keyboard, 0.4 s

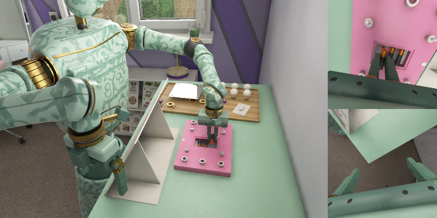R -168 418 375, 1 100 0, 85 0 -52, 110. L 155 641 764, -1 100 -2, -97 0 24, 13. Base. Camera 700, -4 54 84, 100 7 0

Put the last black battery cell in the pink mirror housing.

L> d1 f16 w1 x13
